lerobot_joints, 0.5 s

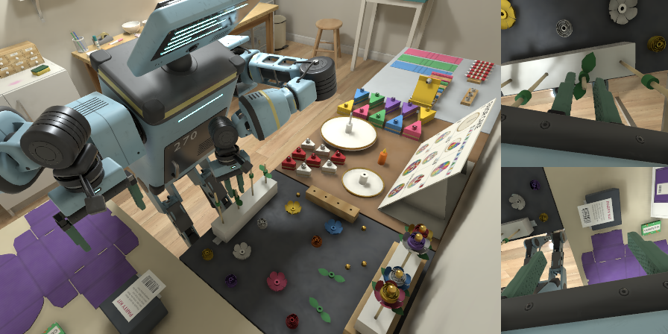R joints 26 111 27 123 -56 101 -139, 321 -381 364, 0 0 -100, 0 -100 0, 110. L joints 122 4 -100 123 -96 79 -82, 299 -42 140, 13 -5 -99, -37 -93 0, 25. Torso joints 431. Base. Camera 772 -450 819, -51 52 -68, 76 65 -7
{"right_j1.pos": 25.8, "right_j2.pos": 110.9, "right_j3.pos": 27.2, "right_j4.pos": 122.8, "right_j5.pos": -56.3, "right_j6.pos": 100.9, "right_j7.pos": -139.1, "right_grip.pos": 100, "left_j1.pos": 122.5, "left_j2.pos": 4.2, "left_j3.pos": -99.7, "left_j4.pos": 123.3, "left_j5.pos": -95.7, "left_j6.pos": 79.0, "left_j7.pos": -82.3, "left_grip.pos": 23, "t1.pos": 431.3, "forward.pos": 0.0, "left.pos": 0.0, "turn_left.pos": 0.0}

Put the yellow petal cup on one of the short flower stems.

{"right_j1.pos": 25.6, "right_j2.pos": 111.0, "right_j3.pos": 27.3, "right_j4.pos": 122.8, "right_j5.pos": -56.2, "right_j6.pos": 100.7, "right_j7.pos": -139.0, "right_grip.pos": 100, "left_j1.pos": 123.5, "left_j2.pos": 10.5, "left_j3.pos": -95.2, "left_j4.pos": 116.7, "left_j5.pos": -88.3, "left_j6.pos": 81.3, "left_j7.pos": -107.9, "left_grip.pos": 58, "t1.pos": 431.4, "forward.pos": -0.1, "left.pos": 0.2, "turn_left.pos": 0.0}
